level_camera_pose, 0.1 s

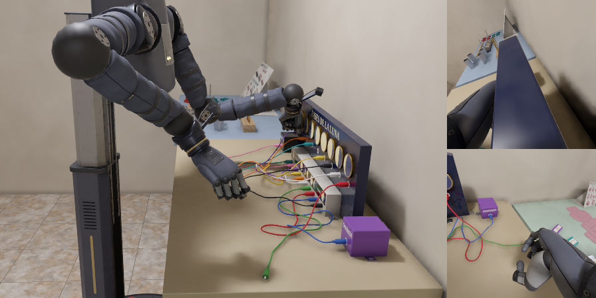R 32 419 978, 24 94 25, 72 0 -70, 10, tips 17 29 106, 17 65 108, 6 43 74, -10 40 66, -21 39 59. L 301 453 1667, 29 95 6, 19 1 -98, 0, tips 13 -37 105, 19 -57 108, 7 -45 62, -10 -43 56, -22 -42 51. Base. Camera 558, 1 30 96, 100 -2 0
R508605495524594525572500430010t500500500i500500500m500500500r500500500l500500500 L575613667529595506519501402000t500500500i500500500m500500500r500500500l500500500 B500500500

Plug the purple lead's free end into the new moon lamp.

R509605495523594525572501430010t499500500i500500501 L576613667529595506517501401000t508478485i505523482l501500500
